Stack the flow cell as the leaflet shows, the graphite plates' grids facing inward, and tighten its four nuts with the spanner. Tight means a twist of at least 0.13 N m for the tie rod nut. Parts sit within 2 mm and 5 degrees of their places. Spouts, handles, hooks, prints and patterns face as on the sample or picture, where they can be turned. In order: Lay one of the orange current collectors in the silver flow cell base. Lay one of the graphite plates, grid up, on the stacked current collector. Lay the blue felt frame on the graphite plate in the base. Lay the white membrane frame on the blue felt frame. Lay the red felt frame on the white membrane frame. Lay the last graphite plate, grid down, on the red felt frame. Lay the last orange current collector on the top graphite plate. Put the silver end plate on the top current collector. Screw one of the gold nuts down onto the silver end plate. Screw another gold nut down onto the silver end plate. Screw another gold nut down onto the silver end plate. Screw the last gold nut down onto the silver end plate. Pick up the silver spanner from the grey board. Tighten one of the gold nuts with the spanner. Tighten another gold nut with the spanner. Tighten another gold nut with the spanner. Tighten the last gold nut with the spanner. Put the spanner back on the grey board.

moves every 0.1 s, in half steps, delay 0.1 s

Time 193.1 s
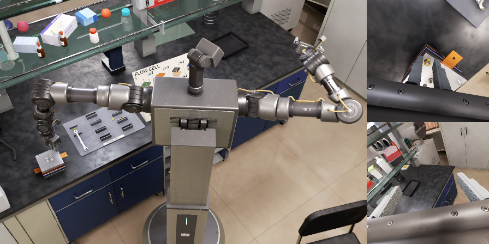C549 R660768609525529592594518469110e675765496 L340909548500600500587500450020e363783530

L500500500500376500500
L500500500500374500500
L500500500500374500500
L500500500500374500500
L500498500500376500500
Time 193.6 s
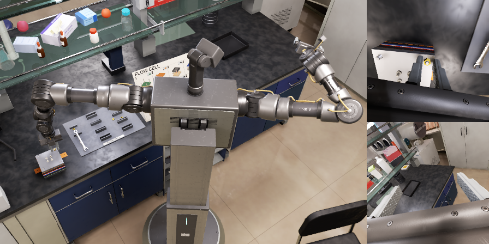C549 R660768609525529592594518469110e675765496 L340909548500600500586500550020e363783529

L500498500500376500500e500502488
L500500500500374500500
L500500500500374500500
L500500498500374500500
L500500500500376500500
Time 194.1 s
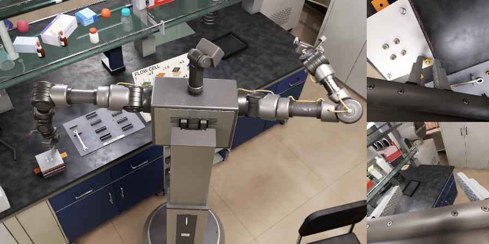C549 R660768609525529592594518469110e675766496 L340909548500600500500500600020e363784527

L500500502500374500500
L500500500500376498500
L500500500500374498500
L500500500500376500500
L500500500500374500500
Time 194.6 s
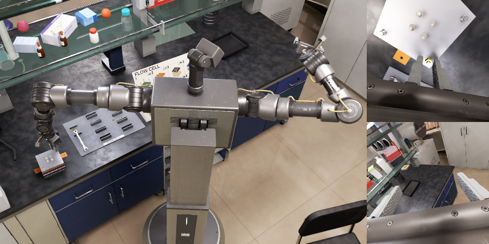C549 R660768609525529592594518469110e675766496 L340909548500600500413500549020e363784526

L500500500500376500500
L500500500500376500500
L500500500500378500497e498506492
L500500500500398498500
L500498500500426500496
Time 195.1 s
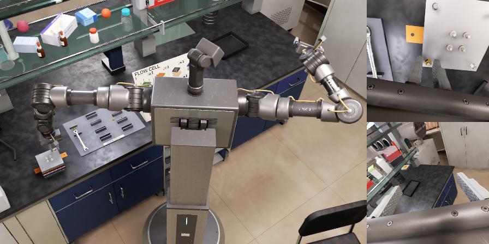C549 R660768609525529592594518469110e675765496 L340909548500600500413500451018e363785525

L500500500500456500497
L500500500500488500500
L500500500500540500497
L500500500500588500500
L502500502500616500497
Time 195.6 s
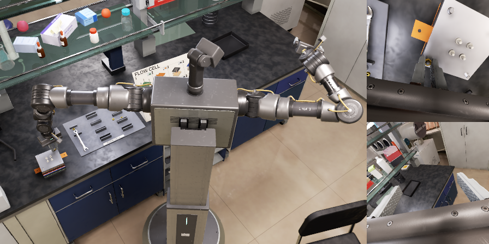C549 R660768609525529593594518469110e675765496 L340909548500600500418500443012e363785525

L502500502500622500500
L502500502500620500500
L502500502500622500500
L502500502500622500500
L502500502500622500500
